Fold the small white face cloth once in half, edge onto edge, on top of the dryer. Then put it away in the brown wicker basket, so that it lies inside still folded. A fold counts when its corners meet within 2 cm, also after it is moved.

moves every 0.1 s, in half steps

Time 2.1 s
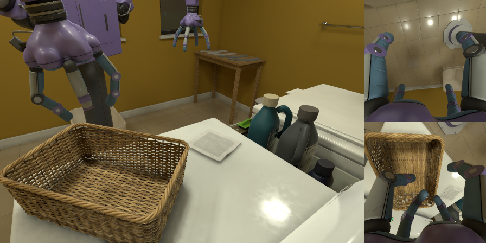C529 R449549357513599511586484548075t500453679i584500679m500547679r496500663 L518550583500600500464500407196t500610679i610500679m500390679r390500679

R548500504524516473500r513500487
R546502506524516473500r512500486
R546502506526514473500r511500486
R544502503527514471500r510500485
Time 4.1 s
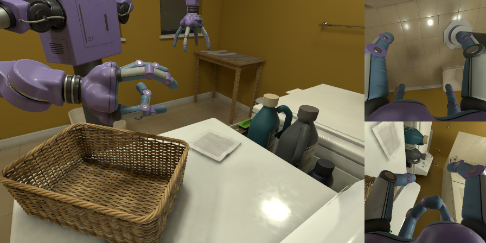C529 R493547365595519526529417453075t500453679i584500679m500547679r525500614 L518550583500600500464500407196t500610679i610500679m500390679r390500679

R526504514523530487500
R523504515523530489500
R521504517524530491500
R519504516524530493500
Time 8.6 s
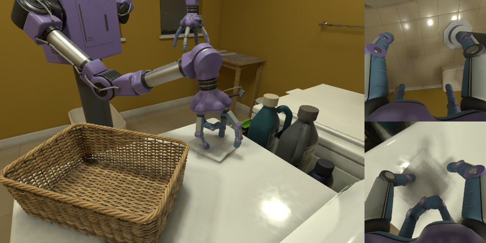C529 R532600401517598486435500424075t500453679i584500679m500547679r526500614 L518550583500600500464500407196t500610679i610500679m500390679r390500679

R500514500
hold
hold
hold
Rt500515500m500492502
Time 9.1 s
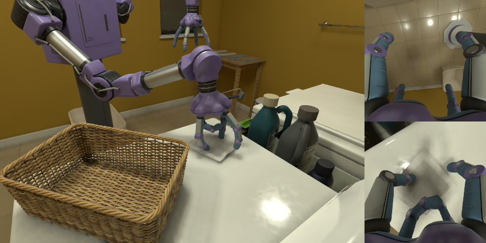C529 R532601401517597486435500424074t500454679i584500679m500547678r526500614 L518550583500600500464500407196t500610679i610500679m500390679r390500679

Rt500511504
Rt500511503m500492502
Rt500515499m499492501
Rt500515497m499492501
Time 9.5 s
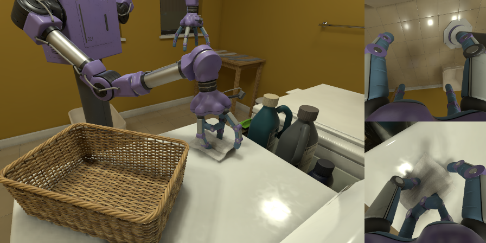C529 R532601401518597486435500424044t500473680i584500679m501537680r526500614 L518550583500600500464500407196t500610679i610500679m500390679r390500679

Rm499492501
Rm499492500
Rt500501500m498490499
Rm498490498
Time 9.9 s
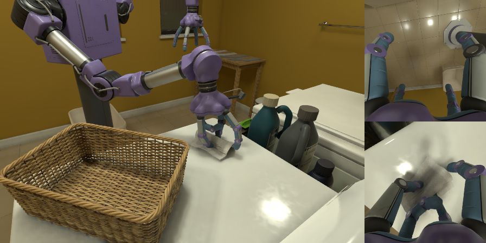C529 R532601401517597485435499424024t500481678i584500679m501525679r526500614 L518550583500600500464500407196t500610679i610500679m500390679r390500679

Rm498493499
hold
hold
hold
Rt500513498m499492499
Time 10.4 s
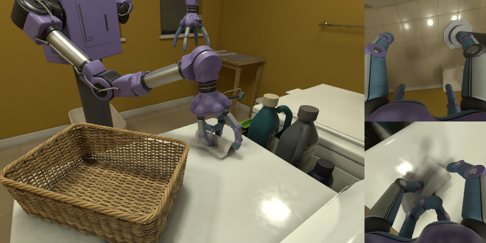C529 R532602401517597485435500424018t500481678i584500679m501519678r526500614 L518550583500600500464500407196t500610679i610500679m500390679r390500679

hold
Rm499492499
Rt500504499m500491498
hold
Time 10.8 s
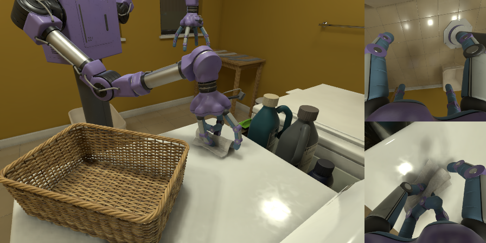C529 R532602401517597485435500424003t500491678i584500679m500513678r526500614 L518550583500600500464500407196t500610679i610500679m500390679r390500679

hold
hold
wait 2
R500494500
R500480500
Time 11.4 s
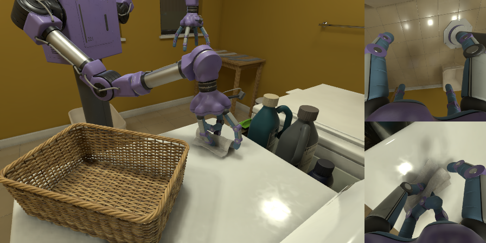C529 R532601401517597485435500424003t500489679i584500679m500512679r526500614 L518550583500600500464500407196t500610679i610500679m500390679r390500679

R502460500500500498500
R502446502503498497500
R507440506510500490500
R510442508520500482500
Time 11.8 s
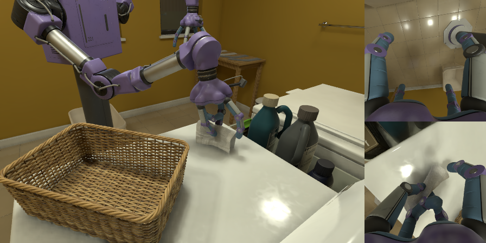C529 R533590402522597490436507424003t500489679i584500679m500512679r526500614 L518550583500600500464500407196t500610679i610500679m500390679r390500679

R514448511525500477500
R512462513528500475500
R509480514530500474500
R505494515530500474500
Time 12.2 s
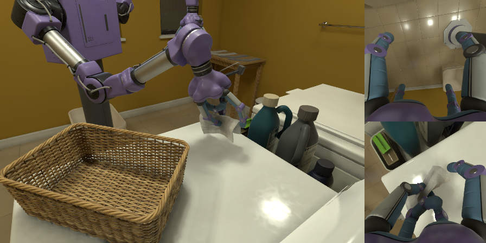C529 R536583406539592509439533428003t500489679i584500679m501511679r526500614 L518550583500600500464500407196t500610679i610500679m500390679r390500679

R503504515530500474500
R502508517532500474500
R501512516532500476500
R498516518532500476500
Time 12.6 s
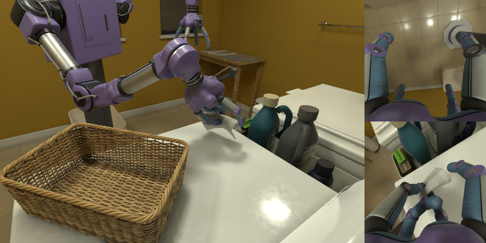C529 R537584410554579527447557438003t500489679i584500679m501511679r526500614 L518550583500600500464500407196t500610679i610500679m500390679r390500679

R496524520532500476500
R494530517530500476500
R489536504523502480500
R482538490515502487500
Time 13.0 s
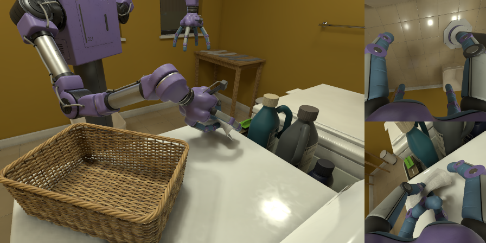C529 R536589413564566539456574449003t500489679i584500679m501511679r526500614 L518550583500600500464500407196t500610679i610500679m500390679r390500679

R478538481505500495500
R478534477498500502500
R482528480492500509500
R485522483485500513500
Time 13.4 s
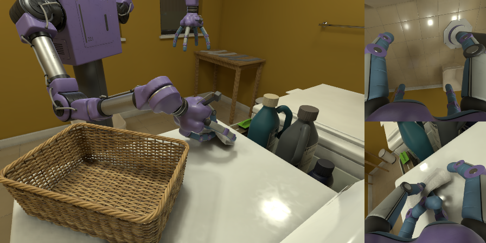C529 R532596408564566539455574449003t500489679i584500679m501511679r526500614 L518550583500600500464500407196t500610679i610500679m500390679r390500679

R490518490477500520500
R493514492472500525500
R497510495472500527500
R498506498470500526500
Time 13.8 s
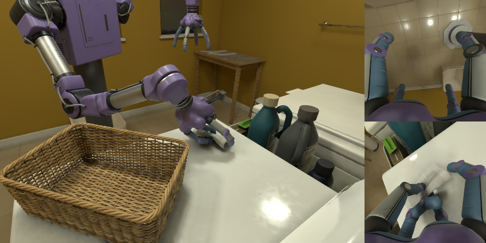C529 R530600406551582524444553436003t500489679i584500679m501512679r526500614 L518550583500600500464500407196t500610679i610500679m500390679r390500679

R500502500470500526500
R502502502470500526500
R503502503470500526500
R503504505470500526500
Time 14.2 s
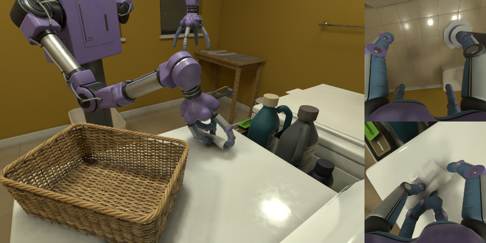C529 R529601405535593506437528428003t500490679i584500679m500512679r526500614 L518550583500600500464500407196t500610679i610500679m500390679r390500679

R503502505470500526500
R503502505472500527500m499491495
R503502505477500522500m499485491
R502504502482500517500m499489493
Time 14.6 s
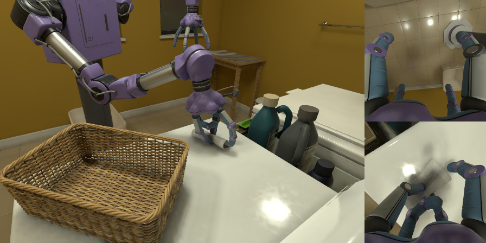C529 R529601406519597489434504425002t500490679i584500679m500512679r526500614 L518550583500600500464500407196t500610679i610500679m500390679r390500679

Rm500492495
R500504500495500503500m500493496
hold
hold
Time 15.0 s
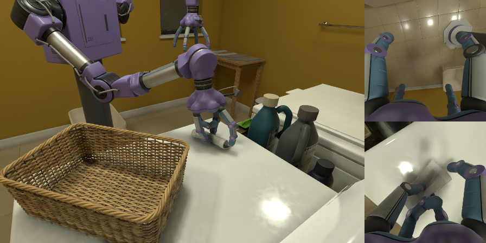C529 R529601406517597485434500425003t500490678i584500679m500513679r526500614 L518550583500600500464500407196t500610679i610500679m500390679r390500679

hold
Rt500489500m500508501
hold
Rt500489499m500508501
Rt500489498m500508500
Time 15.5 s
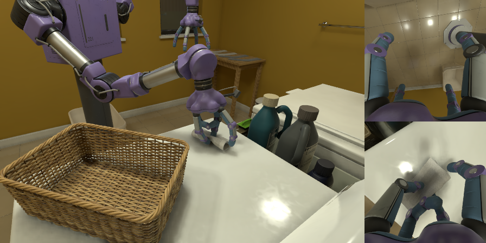C529 R529601406517597485434500425018t500482677i584500679m500519680r526500614 L518550583500600500464500407196t500610679i610500679m500390679r390500679

Rt500486500m500508500
Rt500482502m500508500
Rt500481503m500508500
Rm500508499
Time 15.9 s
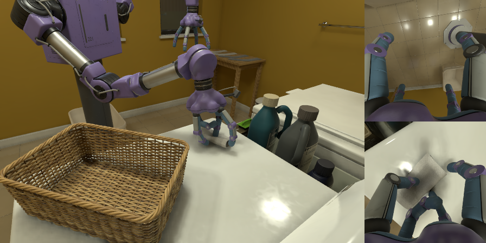C529 R529601406517597485434500425045t500463677i584500679m500528680r526500614 L518550583500600500464500407196t500610679i610500679m500390679r390500679

Rm500508499
Rm500508499
Rm500510500
Rm500510501
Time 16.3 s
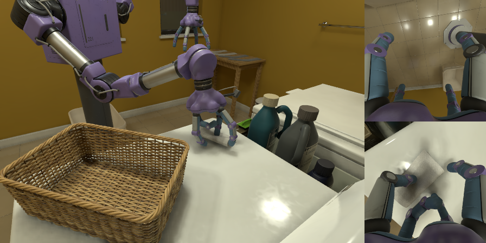C529 R529601406517597485434500425061t500457678i584500679m500538678r526500614 L518550583500600500464500407196t500610679i610500679m500390679r390500679

hold
R500496500m500504500
R500486500
R502474500500496500500
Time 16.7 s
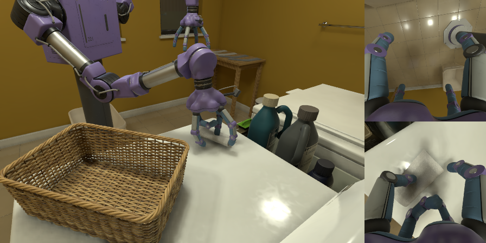C529 R529600406517597485434500425069t500456678i584500679m500544679r526500614 L518550583500600500464500407196t500610679i610500679m500390679r390500679

R502464500500488500500
R502466498500478500500
R503478497502470500500
R505490497502464500500
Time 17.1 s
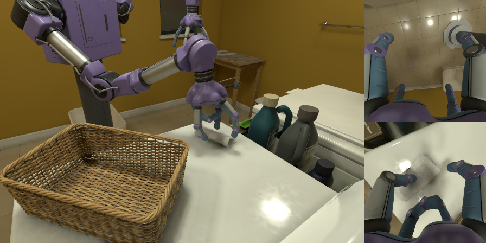C529 R530594406519597488443500418070t500455679i584500679m500545679r526500614 L518550583500600500464500407196t500610679i610500679m500390679r390500679

R505496497502462500500
R504496499502462500500
R504494499502462500500
R504494499502462498500
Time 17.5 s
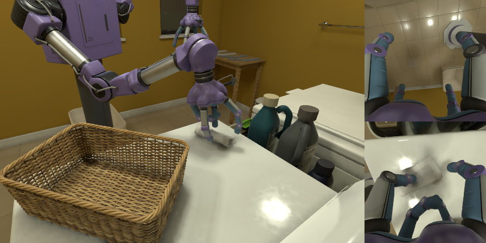C529 R531593405521598495471501404070t500455679i584500679m500545679r526500614 L518550583500600500464500407196t500610679i610500679m500390679r390500679

R503494497502462498500
R503496497500462498500
R502496498500462498500
R502496498502464498500
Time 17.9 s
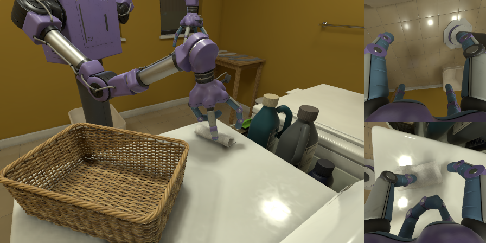C529 R531592405523597502499502400070t500455679i584500679m500545679r526500614 L518550583500600500464500407196t500610679i610500679m500390679r390500679

R502494498502464498500
R502494498500462498500
R502494498501462496500
R500496498501462496500
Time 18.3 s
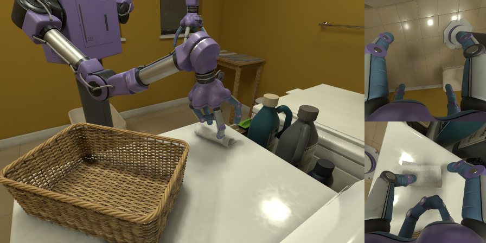C529 R532591405523597508523503403070t500455679i584500679m500545679r526500614 L518550583500600500464500407196t500610679i610500679m500390679r390500679

R500496498501462496500
R500496500501462496500
R500494498503464497500
R500496498502464498500
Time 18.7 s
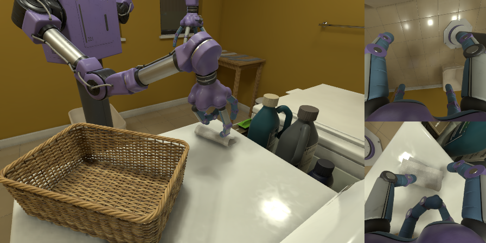C529 R532590405522596516552502414070t500455679i584500679m500545679r526500614 L518550583500600500464500407196t500610679i610500679m500390679r390500679

R500494498501462496500
R500496500501462496500
R500496500501462496500
R500496500501466496500
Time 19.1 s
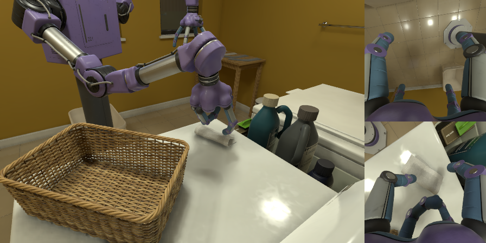C529 R532589405519596523573501432070t500455679i584500679m500545679r526500614 L518550583500600500464500407196t500610679i610500679m500390679r390500679

R500496500501474496500
R500496500501484496500
R500500500
hold
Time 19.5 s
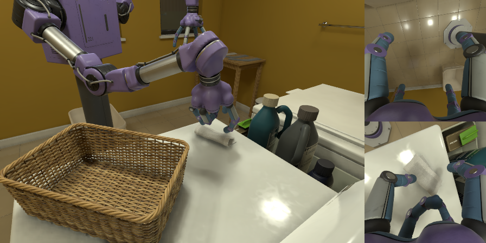C529 R532588405518595525582500443070t500455679i584500679m500545679r526500614 L518550583500600500464500407196t500610679i610500679m500390679r390500679

hold
R500510502500498502500
R501520504500494502500
R505532507500488500500
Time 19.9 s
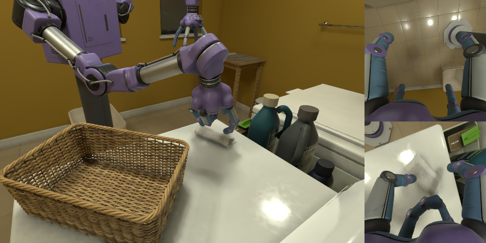C529 R532590406517595526583500444070t500455679i584500679m500545679r526500614 L518550583500600500464500407196t500610679i610500679m500390679r390500679

R505538507500486500500
R503536505
R502530500
R500522500500506498500
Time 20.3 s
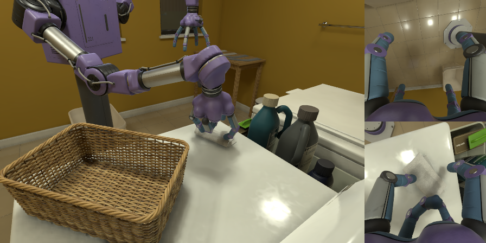C529 R532597407515595527586501449070t500455679i584500679m500545679r526500614 L518550583500600500464500407196t500610679i610500679m500390679r390500679

R502516500500516498500
R502508498500526500500
R503502497500530500500
R500500498500528500500
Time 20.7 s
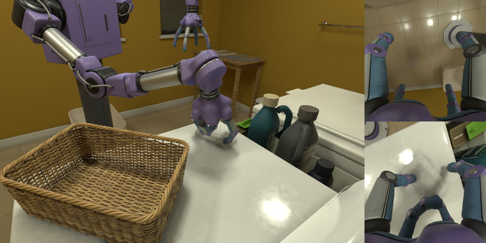C529 R533599406520595524577500436070t500455679i584500679m500545679r526500614 L518550583500600500464500407196t500610679i610500679m500390679r390500679

R502498498498522500500
hold
hold
hold
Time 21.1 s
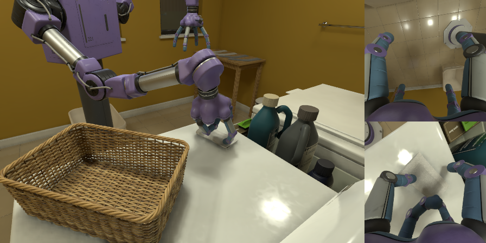C529 R533599406522595521570500429070t500455679i584500679m500545679r526500614 L518550583500600500464500407196t500610679i610500679m500390679r390500679

R500508500
R500514500
R498514500
R500510500
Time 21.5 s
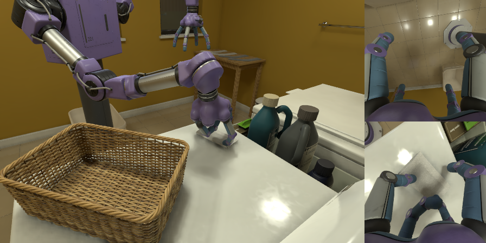C529 R533601406522595521571500429069t500456679i584500679m501544678r526500614 L518550583500600500464500407196t500610679i610500679m500390679r390500679

R500508500
R500506500
R498500500
R498492500
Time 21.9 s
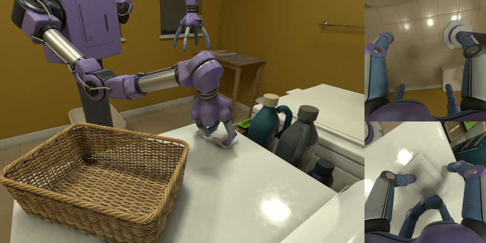C529 R533601406522595522571500429069t500455679i584500679m501544678r526500614 L518550583500600500464500407196t500610679i610500679m500390679r390500679

R500482500
R502470500
R505468505
R509472508
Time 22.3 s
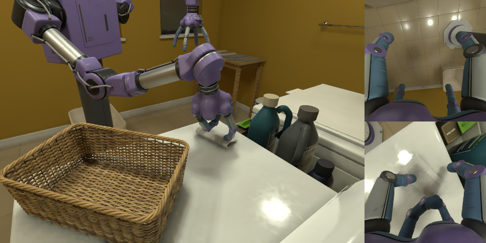C529 R534595407522595521571500429070t500455679i584500679m500545679r526500614 L518550583500600500464500407196t500610679i610500679m500390679r390500679

R512482511
R512488511
R507496508
hold
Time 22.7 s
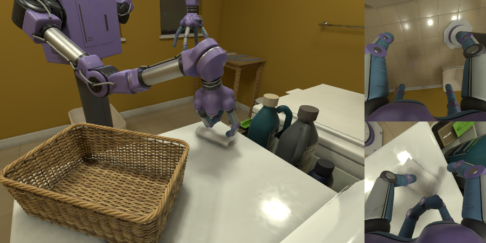C529 R536593408522595521571500429070t500455679i584500679m500545679r526500614 L518550583500600500464500407196t500610679i610500679m500390679r390500679

hold
hold
R486502499500490500500
R473504494500480500500
R477512493502478500500
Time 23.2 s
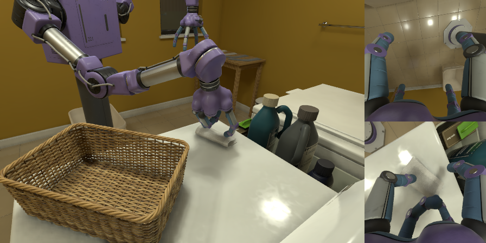C529 R533594408520595523575500434070t500455679i584500679m500545679r526500614 L518550583500600500464500407196t500610679i610500679m500390679r390500679

R489520494502482500500
R497526495
R498524498
R500518498500510500500
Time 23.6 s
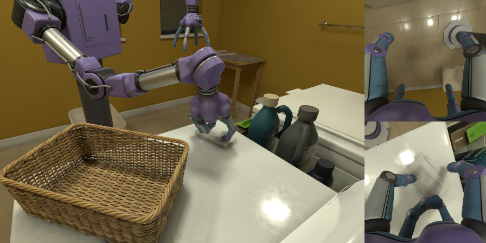C529 R531598407518595525580500441070t500455679i584500679m500545679r526500614 L518550583500600500464500407196t500610679i610500679m500390679r390500679

R500508498500520500500
R500502498500528500500
R501500496500532500500
R501500496500534500500
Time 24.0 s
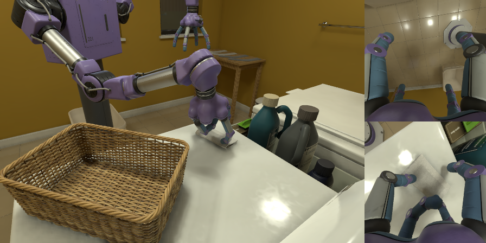C529 R532599406522595522568500427070t500455679i584500679m500545679r526500614 L518550583500600500464500407196t500610679i610500679m500390679r390500679

R499500496498534500500
R498500498500530500500
R500500498500524500500
hold
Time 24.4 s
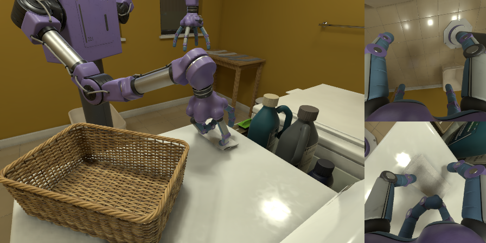C529 R532599406526595517552500415070t500455679i584500679m500545679r526500614 L518550583500600500464500407196t500610679i610500679m500390679r390500679

R500500498500504500500
hold
hold
hold
R500508500
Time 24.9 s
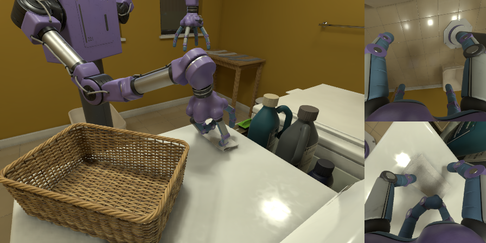C529 R532599405527595515549500413070t500455679i584500679m500545679r526500614 L518550583500600500464500407196t500610679i610500679m500390679r390500679

R500516500
R500516500
R500510500
hold
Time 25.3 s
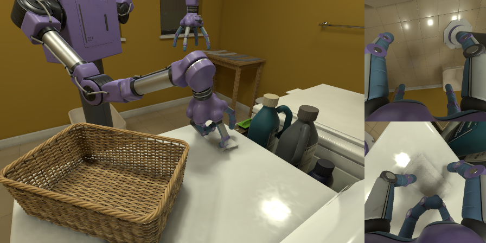C529 R532601405527595515549500413069t500455679i584500679m500544678r526500614 L518550583500600500464500407196t500610679i610500679m500390679r390500679

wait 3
R498502502
R498494502
R500484500
R502474500
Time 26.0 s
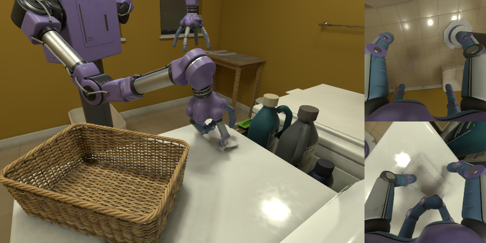C529 R532599405527595515549500413070t500455679i584500679m500545679r526500614 L518550583500600500464500407196t500610679i610500679m500390679r390500679

R505468503500494500500
R507470504500488500500
R511478504500486500500
R513488507500486500500
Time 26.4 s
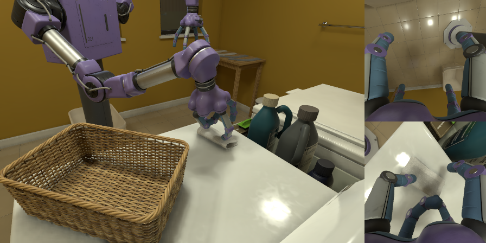C529 R533594406526595517556500417070t500455679i584500679m500545679r526500614 L518550583500600500464500407196t500610679i610500679m500390679r390500679

R509494506
hold
hold
R516506520500486500500
